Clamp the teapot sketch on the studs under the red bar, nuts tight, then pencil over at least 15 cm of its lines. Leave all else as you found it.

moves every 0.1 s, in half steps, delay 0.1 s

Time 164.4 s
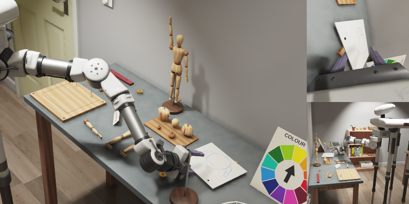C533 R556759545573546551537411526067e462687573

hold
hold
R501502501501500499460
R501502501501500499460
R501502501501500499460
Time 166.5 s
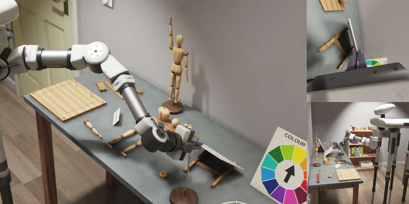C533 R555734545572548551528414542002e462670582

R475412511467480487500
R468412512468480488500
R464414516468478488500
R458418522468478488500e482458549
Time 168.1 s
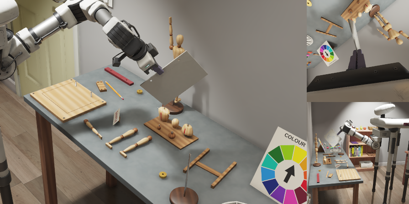C533 R513676569555574538461482591002e440646628

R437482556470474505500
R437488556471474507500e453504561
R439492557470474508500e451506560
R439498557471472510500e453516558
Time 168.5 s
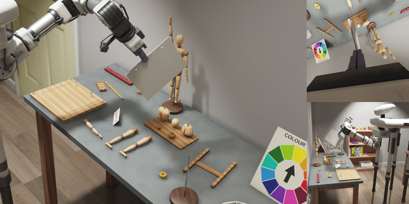C533 R499672581547583531445500584002e430647641

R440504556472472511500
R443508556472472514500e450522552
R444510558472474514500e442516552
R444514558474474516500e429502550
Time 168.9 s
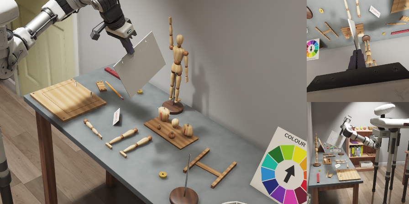C533 R487673592534592521430511570002e419651652

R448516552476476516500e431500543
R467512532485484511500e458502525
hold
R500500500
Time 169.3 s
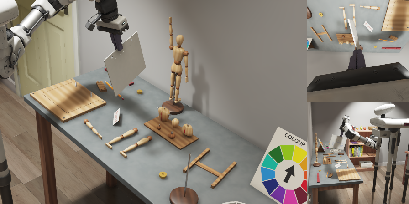C533 R478676601525596512420514558002e410651657

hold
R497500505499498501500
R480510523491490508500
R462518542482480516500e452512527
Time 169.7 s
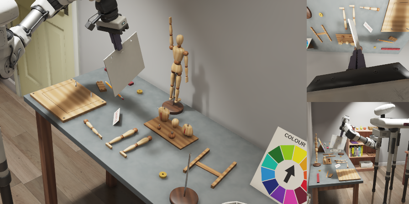C533 R476676602522597510418513555002e408652659

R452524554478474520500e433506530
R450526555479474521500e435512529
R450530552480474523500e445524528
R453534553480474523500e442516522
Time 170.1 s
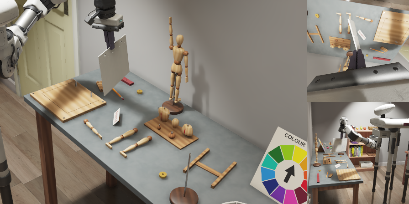C533 R467681612509600499409508540002e395656665

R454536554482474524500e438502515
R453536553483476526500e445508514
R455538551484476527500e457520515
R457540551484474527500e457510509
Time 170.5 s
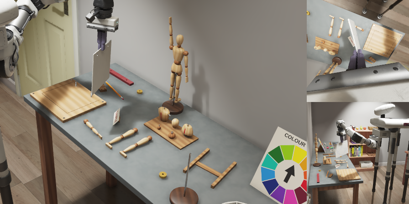C533 R456689624490598483402493519002e384658668

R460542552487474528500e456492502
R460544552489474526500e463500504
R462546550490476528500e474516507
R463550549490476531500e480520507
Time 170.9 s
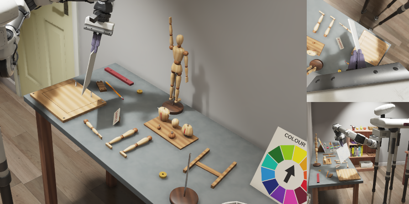C533 R449697633477593472403478504002e376659669

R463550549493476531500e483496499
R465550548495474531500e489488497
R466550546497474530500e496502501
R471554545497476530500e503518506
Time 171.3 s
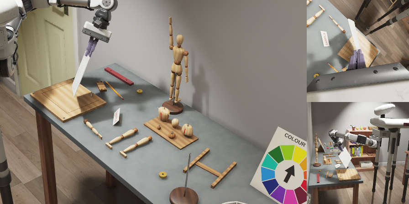C533 R441708643463585461411456489002e373660669

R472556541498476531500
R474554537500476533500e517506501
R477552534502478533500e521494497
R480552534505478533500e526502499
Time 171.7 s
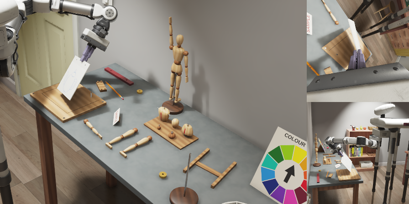C533 R435719651453574452426437475002e376662670

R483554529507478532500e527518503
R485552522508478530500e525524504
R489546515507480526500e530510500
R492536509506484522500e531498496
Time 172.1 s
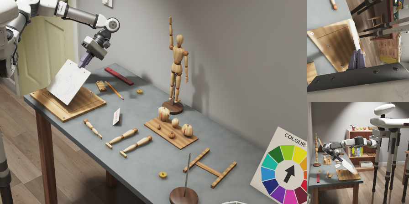C533 R432730657445564447448424462002e382665670

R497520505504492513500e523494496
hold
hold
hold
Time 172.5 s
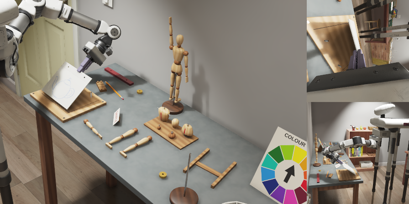C533 R431734658443561445456421458002e385664670

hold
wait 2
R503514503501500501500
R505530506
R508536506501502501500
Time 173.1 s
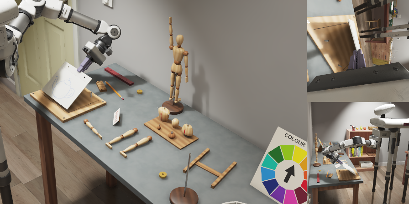C533 R432736658443561445456421458002e386666670

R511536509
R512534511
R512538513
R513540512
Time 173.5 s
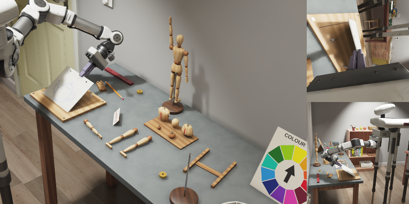C533 R434742660441559444457419460002e390673670

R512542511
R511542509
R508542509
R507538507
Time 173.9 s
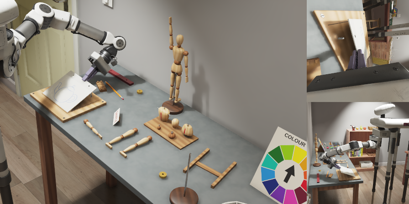C533 R436750662441559444457419460004e394679670

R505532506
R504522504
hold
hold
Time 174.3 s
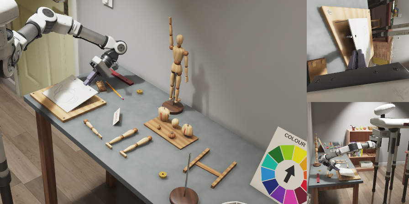C533 R437754663441559444457419460004e395681670

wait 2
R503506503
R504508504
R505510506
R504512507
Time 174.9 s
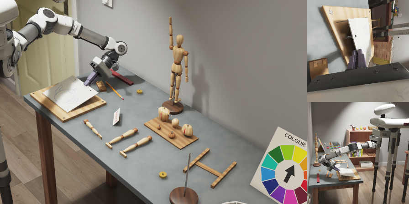C533 R438755664441559444457419460004e396682670

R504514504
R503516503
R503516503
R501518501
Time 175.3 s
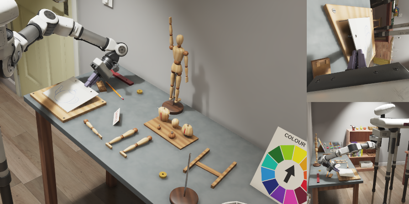C533 R438757664441559444457419460005e397684670

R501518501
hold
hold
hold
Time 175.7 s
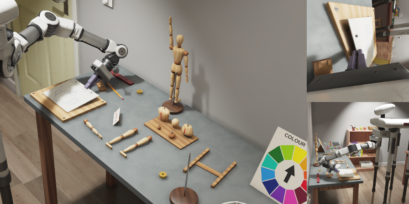C533 R438759664441559444457419460005e397685670

R500508500506500497515
hold
R500508500
R501504501
R511504512504500496500
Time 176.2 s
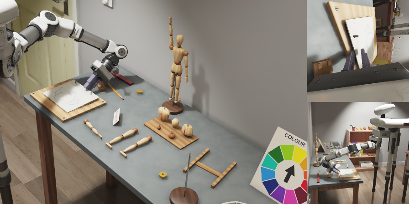C533 R438759664442560445457420459020e397685670

R520502520
R523502523
R520500520
R512498511
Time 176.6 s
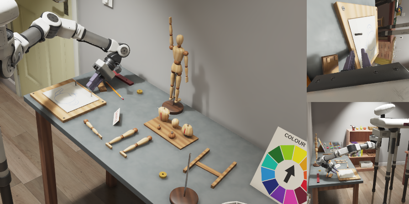C533 R442760668442561446456421458020e401686669

hold
hold
hold
R507476510509500492500e491466502
R517456522517500483507e479442503
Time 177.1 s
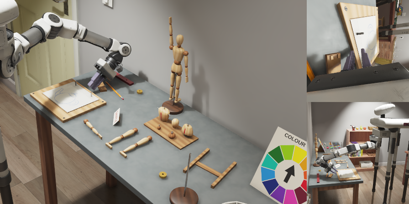C533 R443759668442562446455421458020e401684669

R533460546526500472500e480440502
R549482566532500466515
R563494583533498465500
R567500590532498464523
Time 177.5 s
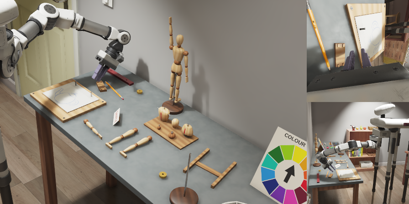C533 R450753679457581460442442444024e399675669

R569496592532500464500
R569490592535500464507
R566484586535500464500
R558480577533500465500
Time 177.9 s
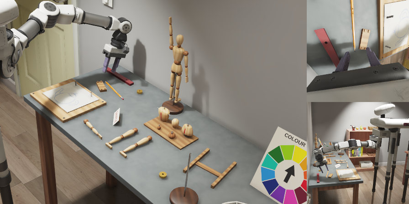C533 R464751698480596482431473433050e399672668

R542480559527500470500
R529482538521500476500
R516490518512500487500
hold
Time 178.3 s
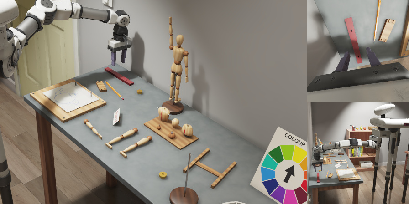C533 R472747709499600499429499430050e395669669

R501502501
hold
hold
hold
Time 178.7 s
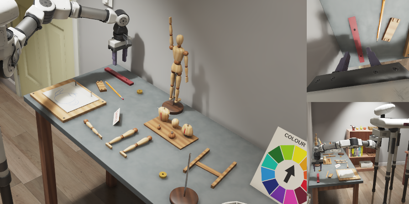C533 R473747710500600500429500430050e395669669

R499526501500500500495
R497554503500502500491
R497570503
R500568503501502499490
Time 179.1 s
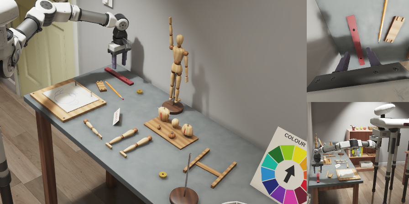C533 R472756710500600500428500430044e396674669

R500556500
R499544501500500500500
R500532500
R500524500
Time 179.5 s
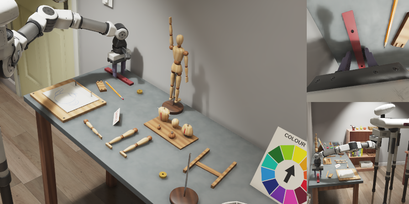C533 R472766710500600500428500431040e397680670

hold
hold
R500500500500500500460
hold
hold
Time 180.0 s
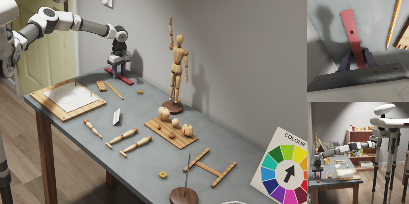C533 R472768710500600500428500431040e397681670

hold
hold
hold
hold
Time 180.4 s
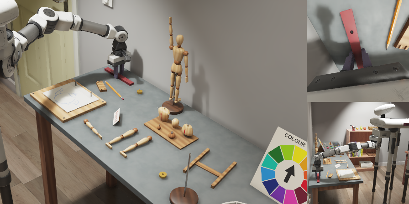C533 R472768710500600500428500431022e397681670

hold
R491478487e482470500
R479458470
R463452450
R453462432
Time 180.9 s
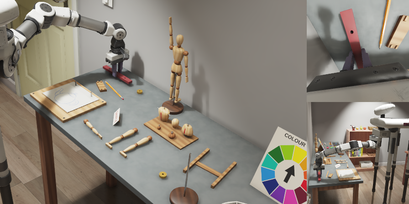C533 R467760703500600501428501431022e391672670

R448468423
R448468421499500499500
R448470421
R448474421e437472495
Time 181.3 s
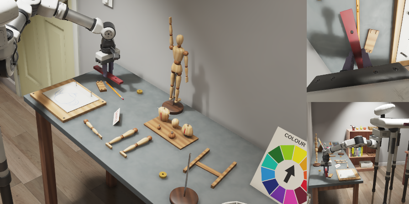C533 R457755688501600501428501431022e377660669

R452478425e439492498
R458480433e443504500
R470484449e459502499
R481488466499502501500
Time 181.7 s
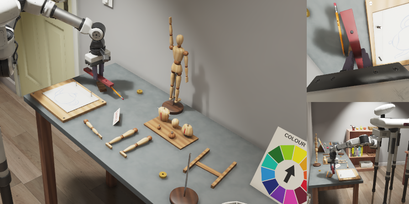C533 R449750674500600501428501431022e365659669

R491494484
hold
hold
hold
hold
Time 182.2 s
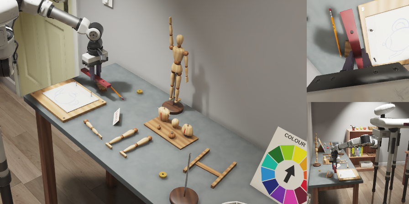C533 R447750672500600500427500431022e364658668

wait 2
R475504487e467520502
R450506475e443522500
R438506470e437508492
R444506470500498500500
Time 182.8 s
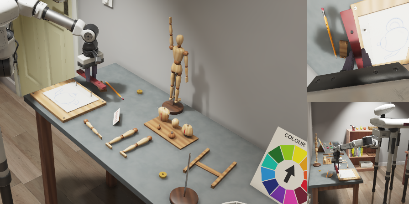C533 R439750668500600500427500431022e355661668

R463514480
R482518492
R495520497
R499520499
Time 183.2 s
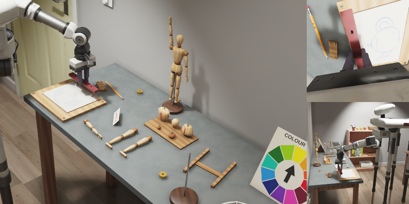C533 R434754665500600500428500431022e351661667

R500518500
R501518501
R501518501
R500516500
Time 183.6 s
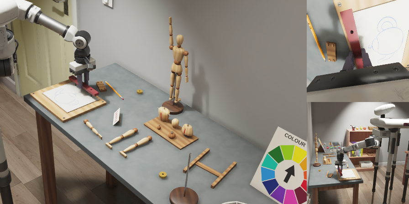C533 R434758665500600501428500431022e352664668

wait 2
R500500500
hold
R500502500
R500508500
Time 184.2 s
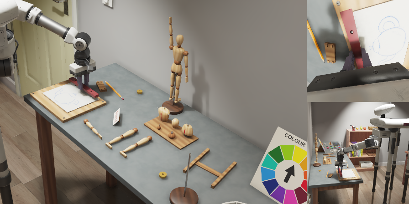C533 R434759665500600500428500431022e353664668

R500516500
R500518500
R500516500
R500510500
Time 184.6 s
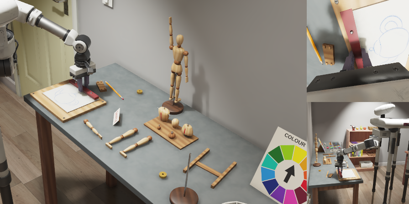C533 R434762665500600500428500431022e353666669

R500504500500500500520
hold
hold
hold
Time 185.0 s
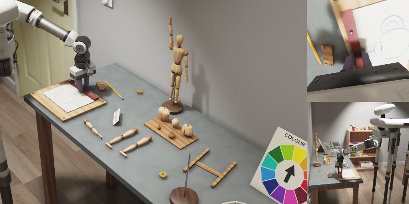C533 R434763665500600500428500431035e353666669

hold
hold
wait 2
R501466499
R507434499500492500500
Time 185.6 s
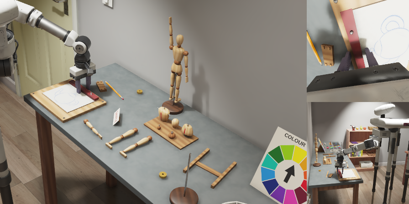C533 R434761665500600500428500431042e353665668

R528422499499468499500
R554436500499446499500
R581468503500444500500
R597496507500450500503
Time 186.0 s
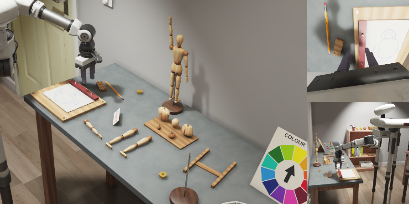C533 R447748665500600500456500410042e360659668

R606510510500458500500
R607512514500464500500
R607510514501470499500
R605508516501470499500
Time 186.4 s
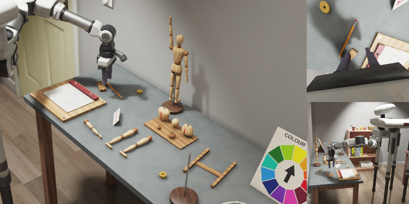C533 R467750668500600500478500402045e382664670

R604504517501470499500
R604502517501470499500
R601500517501470499500
R593498517501468499500
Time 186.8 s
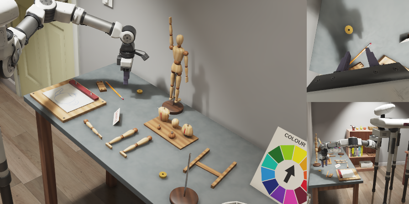C533 R488750672500600500500500400045e402669666

R569498514501476499500
R545498511501484499500
R522498507
hold
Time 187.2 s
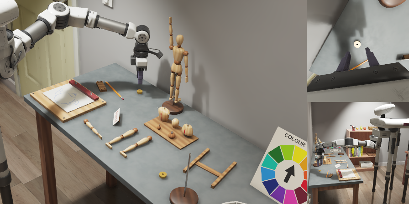C533 R499750674500600500513500401045e413672663

hold
hold
hold
R500530503500500500496
R500560503500500500495
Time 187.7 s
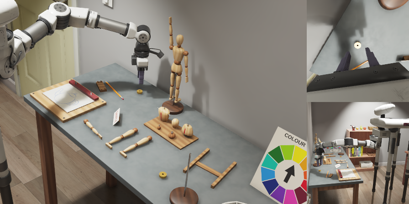C533 R499754675500600500513500401045e413673663

R501570501
R503556500
R500540500
R500528500
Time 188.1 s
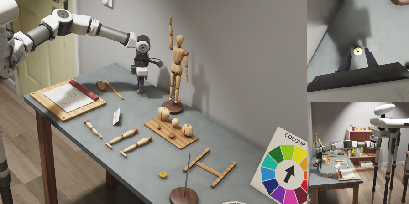C533 R500764675500600500513500401040e415680663

R500516500
hold
hold
R500500500500500500460
hold
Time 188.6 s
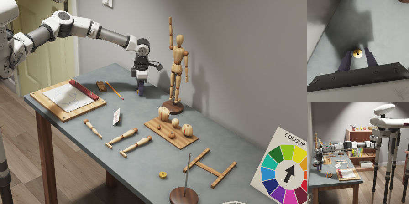C533 R500766675500600500513500401040e415681663

R500500500
hold
hold
hold
hold
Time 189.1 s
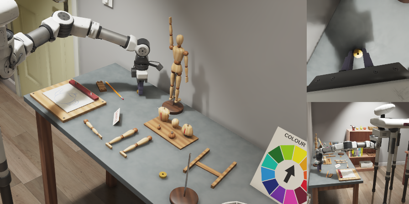C533 R500766675500600500513500401027e415681663

hold
R488480495499482499500
R471462491499460499500
R446458484501438499500
R425470473500426500500
